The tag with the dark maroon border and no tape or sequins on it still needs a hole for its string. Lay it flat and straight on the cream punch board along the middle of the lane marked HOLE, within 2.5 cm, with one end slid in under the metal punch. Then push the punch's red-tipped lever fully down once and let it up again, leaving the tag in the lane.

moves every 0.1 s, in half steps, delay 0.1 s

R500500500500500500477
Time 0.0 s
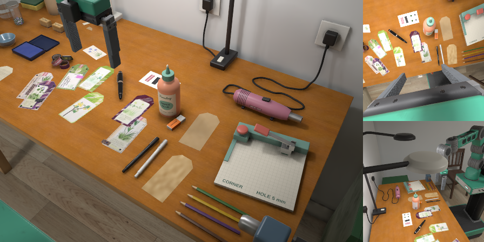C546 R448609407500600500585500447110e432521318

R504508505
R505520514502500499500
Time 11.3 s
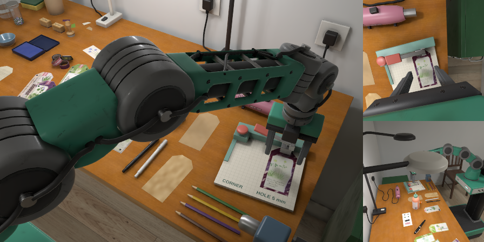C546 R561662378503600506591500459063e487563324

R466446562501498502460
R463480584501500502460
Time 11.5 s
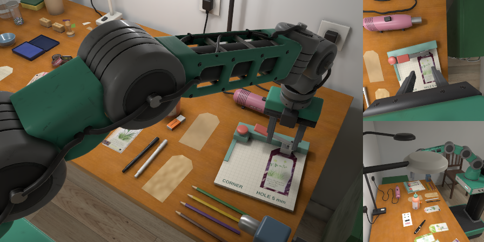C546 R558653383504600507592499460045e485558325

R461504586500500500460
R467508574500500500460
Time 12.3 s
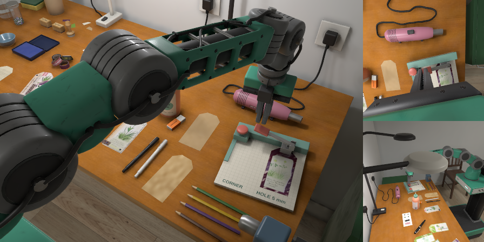C546 R549656402503600507592500460000e482567334

hold
hold
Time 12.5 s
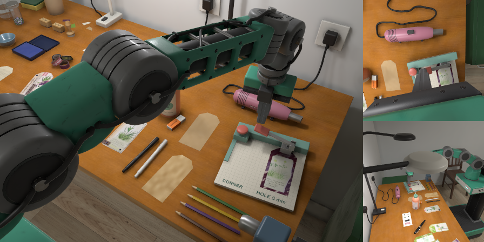C546 R549656401503600507592500460000e482567334

hold
R500510500
R500520500
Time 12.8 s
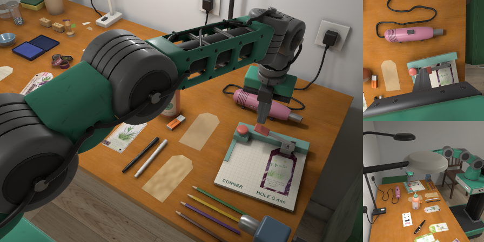C546 R549656401503600507592500460000e482567334

R498528501
R497530502
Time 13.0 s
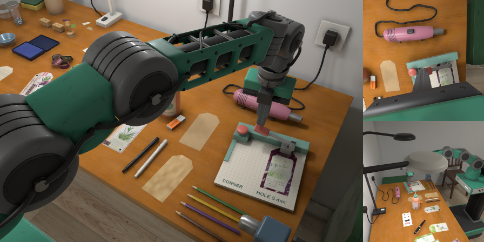C546 R549658401503600507592500460000e482568334

R496530501
R497530502
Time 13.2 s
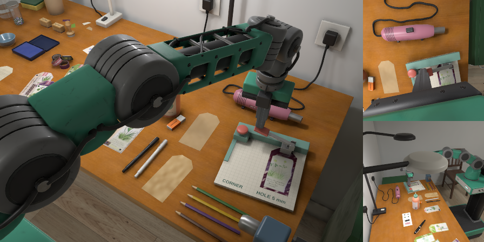C546 R549661402503600507592500460000e482569335

R497528502
R498526501
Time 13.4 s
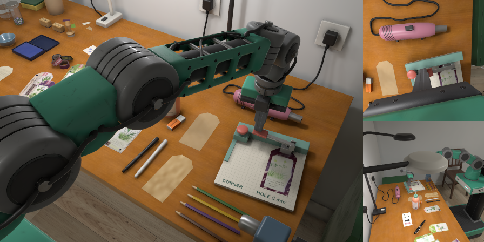C546 R549664402503600507592500460000e482571335

R498532501
R498540501
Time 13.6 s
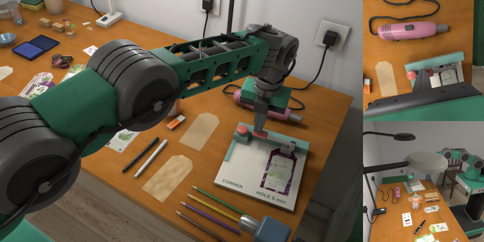C546 R549665402503600507592500460000e482571335

R498544501
R498546501
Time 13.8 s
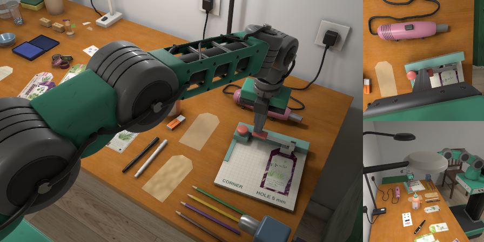C546 R549665402503600507592500460000e482572336

hold
R498546501
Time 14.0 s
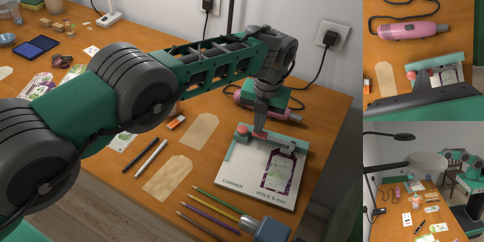C546 R549665402503600507592500460000e482572336

hold
hold
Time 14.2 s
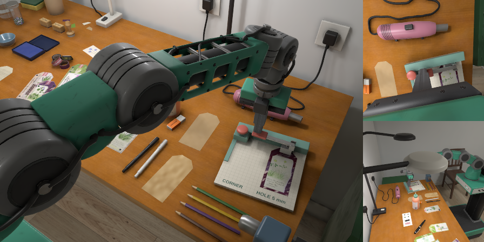C546 R549665402503600507592500460000e482573336

R498538501
R498528501
R498514501
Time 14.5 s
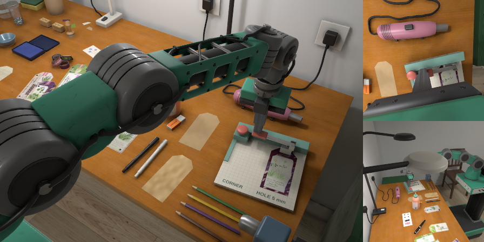C546 R549665402503600507592500460000e482573336

R500498500
R502482499
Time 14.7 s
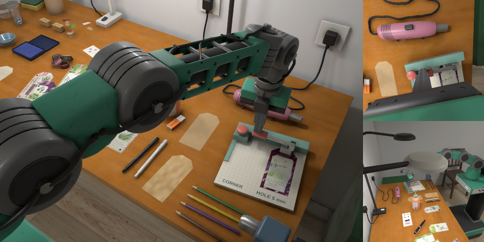C546 R549665402503600507592500460000e482572336

R503468498502500499540
R504452499502500499540
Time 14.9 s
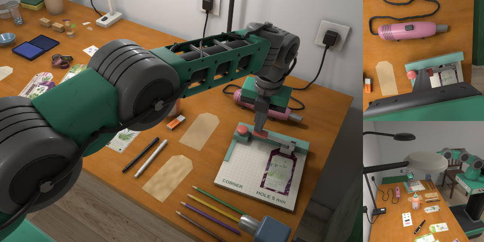C546 R549664402502600507592500460000e482570335

R505446496502500499540
R503432490500500500540
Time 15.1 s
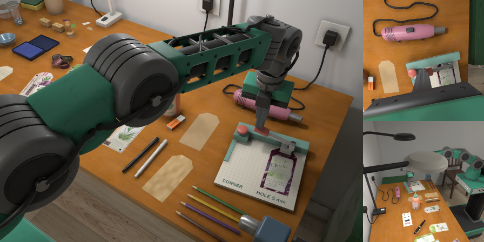C546 R549659401503600507592500460000e482568335

R498424477500500500540
R493434453500500500540
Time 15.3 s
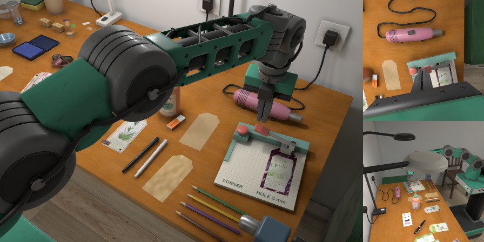C546 R549652401503600507592500460006e481564333

R486450431498500501540
R482462429498500501540
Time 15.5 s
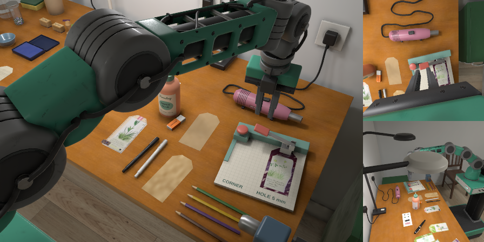C546 R549644396504600508592500460024e479556330

R484470437498500501540
R488478454498500501540
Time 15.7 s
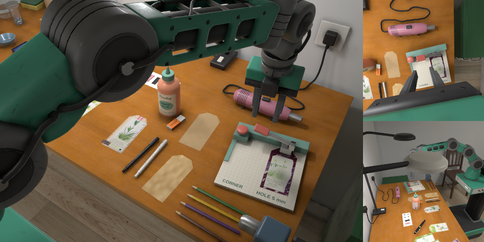C546 R547640388504600508592500460042e476547325

R493486470498500501540
R497494485498500501540
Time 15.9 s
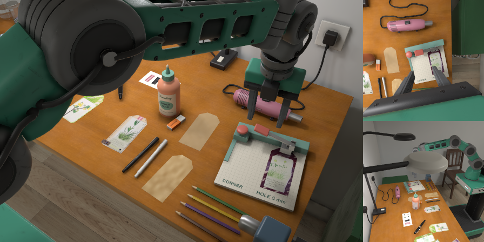C546 R546637383504600508592500460060e474542321

R499500496500500500540
hold
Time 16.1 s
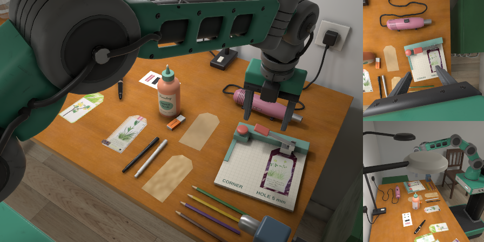C546 R545636381503600507592500460078e474541320

hold
hold
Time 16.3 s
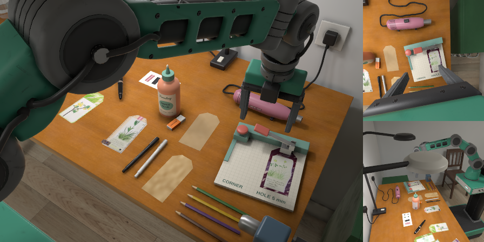C546 R545637381504600508592500460096e474541320

hold
hold
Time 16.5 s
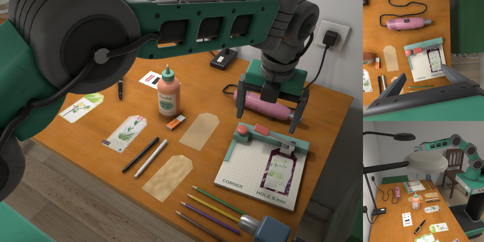C546 R545637381504600508592500460109e474541320

hold
hold
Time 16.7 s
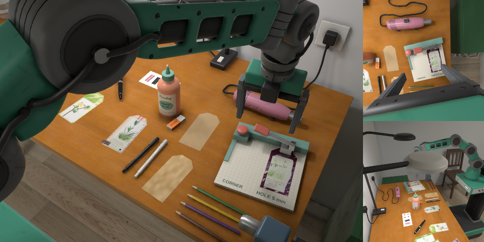C546 R545637381504600508592500460109e474541320

hold
hold
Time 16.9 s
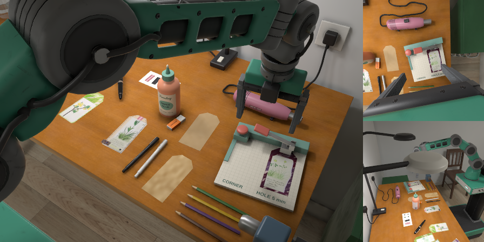C546 R545637381504600508592500460109e474541320

hold
hold
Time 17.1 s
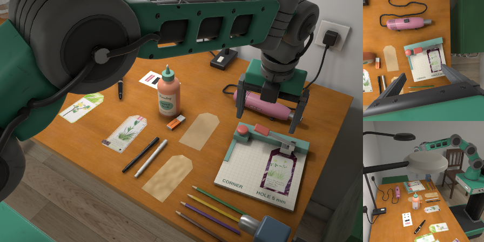C546 R545637381503600508592500460109e474541320

hold
hold
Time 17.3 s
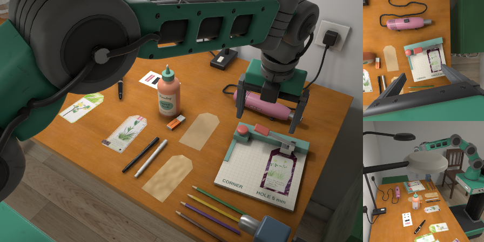C546 R545637381503600508592500460109e474541320

done
